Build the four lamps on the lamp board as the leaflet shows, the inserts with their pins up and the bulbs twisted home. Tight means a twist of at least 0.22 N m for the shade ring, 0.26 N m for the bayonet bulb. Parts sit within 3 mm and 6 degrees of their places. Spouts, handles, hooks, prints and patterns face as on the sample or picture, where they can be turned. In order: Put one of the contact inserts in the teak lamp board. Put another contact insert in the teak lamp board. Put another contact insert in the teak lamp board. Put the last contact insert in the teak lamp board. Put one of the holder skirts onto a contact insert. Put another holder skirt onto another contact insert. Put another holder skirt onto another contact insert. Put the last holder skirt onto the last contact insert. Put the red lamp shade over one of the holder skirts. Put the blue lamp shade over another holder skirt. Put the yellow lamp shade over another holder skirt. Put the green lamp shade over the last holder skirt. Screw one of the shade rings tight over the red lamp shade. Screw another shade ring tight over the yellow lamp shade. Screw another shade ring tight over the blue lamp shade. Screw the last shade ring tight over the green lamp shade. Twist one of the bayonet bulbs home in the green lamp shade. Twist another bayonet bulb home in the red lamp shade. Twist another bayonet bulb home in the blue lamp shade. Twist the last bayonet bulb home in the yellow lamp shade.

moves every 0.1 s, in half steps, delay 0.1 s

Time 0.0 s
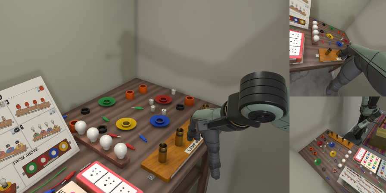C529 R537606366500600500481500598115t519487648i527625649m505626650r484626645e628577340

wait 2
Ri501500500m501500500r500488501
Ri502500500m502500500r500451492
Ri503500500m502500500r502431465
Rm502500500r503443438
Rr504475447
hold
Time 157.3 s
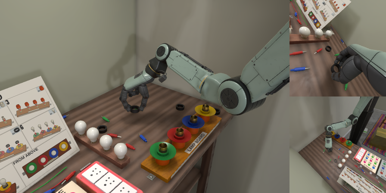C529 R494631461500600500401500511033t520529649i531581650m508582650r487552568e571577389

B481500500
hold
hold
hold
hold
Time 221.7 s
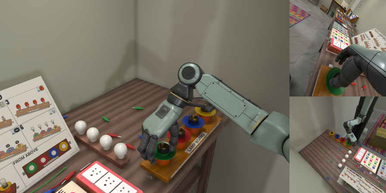C529 R510630390501600500417501445064t523509649i531592650m509592650r487548579e592589353

R447500526500498502500t496511500
R466500555t492508499
R497498562t490501500
R530498554t491494500
R551498528t494490501
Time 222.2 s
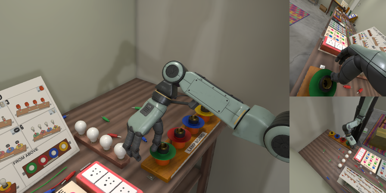C529 R502630399500600500417500444045t519529648i531592650m509592650r487548579e585587361

R559500496t498489501
R546500469t502491501
R527500451t506495501
R500502446t508501500
R471502451t509506500
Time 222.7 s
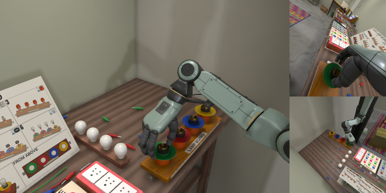C529 R513630394499600500417500444064t514509648i531592650m509592650r487548579e593589353

R449502470t506511500
R434500499t501513500
R444500532t496511500
R473498561t493506500
R509498563t494500500
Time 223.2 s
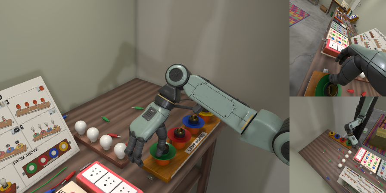C529 R501631393500600500417500444049t524524648i531592650m509592650r487548579e585588359

R539498549t495495500
R556498520t498493500
R559498490t501492501
R548500485t504493501
R533502496t508496501
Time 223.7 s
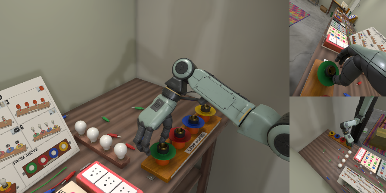C529 R512630400499600500417499444055t513518648i531592650m509592650r487548579e591589357

R515500506t505499500
Rt502502500
R500500502t500503500
hold
hold
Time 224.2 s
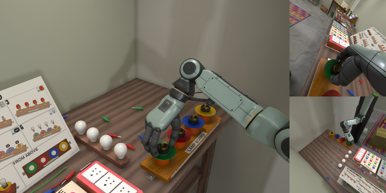C529 R515630401500600500417500444054t520519649i531592650m509592650r487548579e591589357

hold
Rt500502500i500499500m500498500
Rt500505500i500496500m500495500
hold
Rt499504500i500496500m500495500
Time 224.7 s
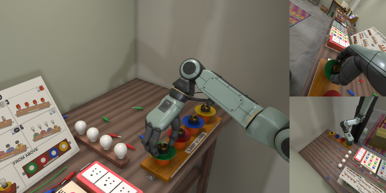C529 R515630400500600500417500444048t520522649i531590650m508589650r487548579e591589357

Rt499504500i500496500m500495500
Rt500504500i500496500m500495500
Rt501500500i500496500m500495500
Rt500499500i500496500m500495500
Ri500496500m499500500
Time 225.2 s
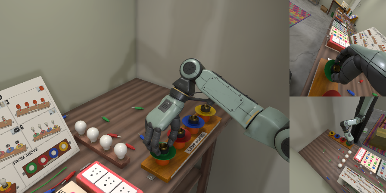C529 R515630400500600500417500444038t520525649i531583650m508582650r487548579e591589357

Ri500496501m500501500
Ri500499500
Rt501512498i499497499m500494498r500500499
Rt501520496i499493498m499490497r500500496
Rt501513497i499495498m500493498
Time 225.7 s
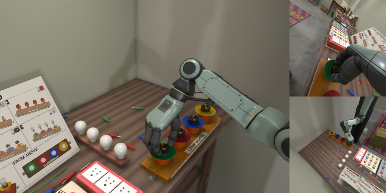C529 R515630400500600500417500444035t520527649i531581650m508581649r487549578e591589357

Rt501515497i499493498m500493498r500500496
Rt501517496i499492498m500491497r500500497
Rt501519496r500500497
Ri499491498m499490497r500501497
R500500500500508500500r500501497
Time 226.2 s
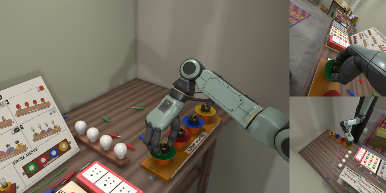C529 R515630400500600500417500444034t519528648i531581650m508581649r487549572e591589357

R500500500500534500500t501519496r500501497
R500500500500560500500
R500500500500574500500t504522494i499490497m500489496r500501498
R500500500500576500500t506525493i498489497m500487495
R500498502502570500500t508527493i498488497m500486495r500502499
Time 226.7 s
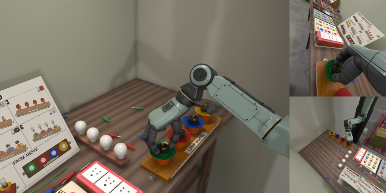C529 R515630400500600499400500494032t515528648i532579649m508581650r487551568e601590345

R500498500502560500500r500501499
R500498502502536502500t511527493
R500498502t513527493m499485495
hold
Rt515527493i497490497m499485494
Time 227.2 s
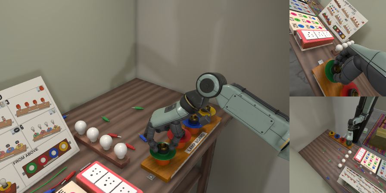C529 R515630400499600500402499522031t512529648i532578649m509581650r487552567e606590340

Rt511519496i498493498m499489496
R500496502t503506499i499498499m500497499
Rt499500500i500501500m500501500
R500496502t500499500
Rm500501500
Rt501500500i500501500m500501500
R498494500500498498500t500498500i500503500m500503500
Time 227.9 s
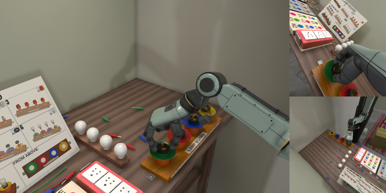C529 R515630400499600500403499523036t512526648i533580650m509583650r487552567e606590340

R492474501500490498500t503494500i499509500m500507500r500498504
R476456501500482500500t506490500i499512500m500509500r500497507
R445458502498476500500t506493500i499510500m499508499r500497508
R419468503498472500500t504497500i499505500r500499507
R407480506500470500500m500502500r500500505
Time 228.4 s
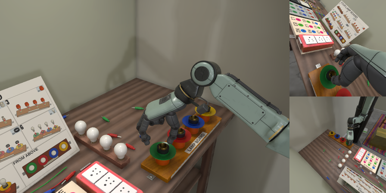C529 R506621401500600500400500507057t518517648i531593650m508593650r487548575e595589350

R403488506500470500500
R409492504498472500500
R421500503498474502500r500500501
R447514502500480502500t501501501
R472522503500486502500
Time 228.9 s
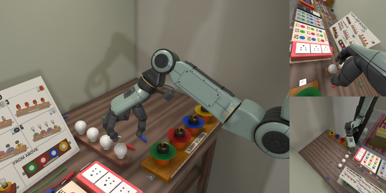C529 R482620402501600500402501480057t519517648i531594650m509594650r487548579e576585364

R488516501
R498506500
hold
hold
hold
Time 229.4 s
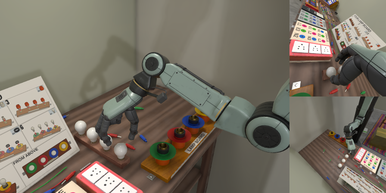C529 R479622402500600500403500476056t520518649i531594650m509594650r487548580e575584365

R500524500
R500546500
R502548500
R502538500
R500524500
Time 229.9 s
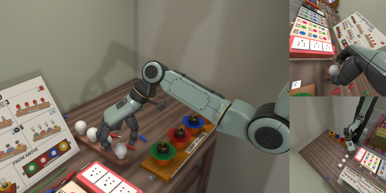C529 R479631402500600500403500476056t520518649i531594650m509594650r487548580e576585364

hold
hold
R500500500
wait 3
R500500498t500504500i500497500m500496500
R500502498t500505500i500495500m500495500
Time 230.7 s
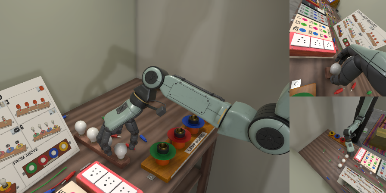C529 R479633402500600500403500476055t520519649i531593650m509593650r487548580e576585363

Rt500505500m500495500
Rt500505500i500496500m500495500
Rt500504500i500496500m500495500
Rt500505500i500496500m500495500
Rt500500499i500496500m500495500
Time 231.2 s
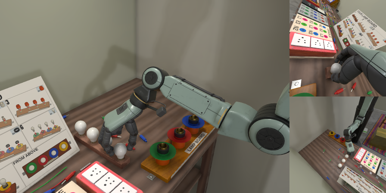C529 R479634402500600500403500476041t520526649i531586650m508585650r487548580e576585363

Ri500496501m499500500
Ri500496500
Ri500498500m500501500
Rt500507499i499497499m500495499r500500499
Rt501511499i499496499m500493499r500500496
R500496500t501511499i499495499
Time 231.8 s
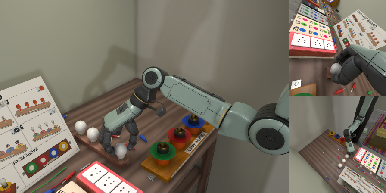C529 R479634402500600500403500476039t520525648i531582650m508583650r487548579e576585363

R500476500t501512498i500494498m500494498r500500496
R504456500t501512498r500500497
R516448500r500500497
R532446497i499495499r500501497
R557450498t501514497i499494499m500494498r500501497
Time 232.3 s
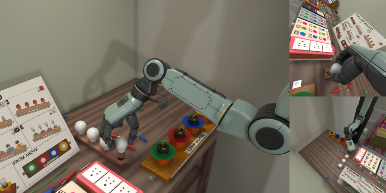C529 R482624402500600500403500476038t520526649i531582649m508583650r487548573e578585363

R577452496t501516497i499493499m500493498r500501497
R587456493t501518496i499492498m500492497r500501497
R589460494500498498500
R587466495r500501498
R577474496r500502499
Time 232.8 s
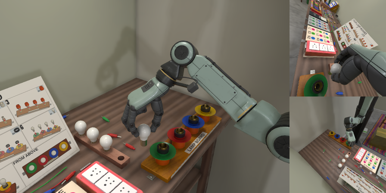C529 R504611401499600501403499476037t520526648i531582650m508583650r487550569e590588357

R555494498
R532512497
R516514500t501514497i499494499m500493498
R506506501t501512498i499495499m500494498
hold
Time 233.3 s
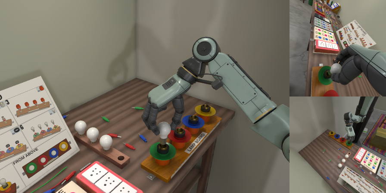C529 R515611400500600500403500476037t520526648i531582650m508583650r487552568e594589353

hold
R500500500
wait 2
R500502500
R498506502
R496510502
R498512500
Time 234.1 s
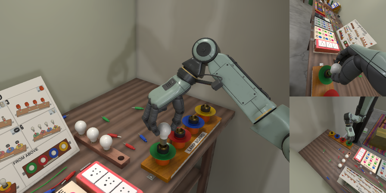C529 R515612400500600500403500476037t520526649i531582650m508583650r487552568e594589353

R500510500
R500508500
R500506500
R500506500
R500506500
